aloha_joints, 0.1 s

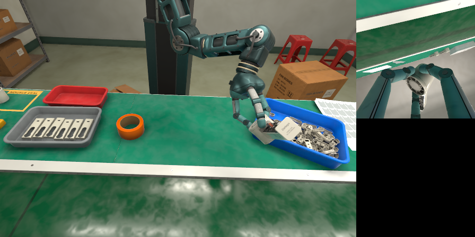R joints -70 22 89 -35 -107 1, 382 436 197, 72 42 -55, 5 76 65, 43, tips 0 -11 151, 15 9 151, -53 31 154. Torso joints 728. Camera 804 331 553, -71 -20 -67, -31 95 4
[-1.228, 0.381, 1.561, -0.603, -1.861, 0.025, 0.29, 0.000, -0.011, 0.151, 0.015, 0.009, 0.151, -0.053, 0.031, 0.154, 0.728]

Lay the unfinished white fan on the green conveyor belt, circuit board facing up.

[-1.163, 0.388, 1.470, -0.804, -1.734, -0.321, 0.19, 0.000, -0.007, 0.149, 0.005, 0.003, 0.146, -0.032, 0.019, 0.153, 0.728]
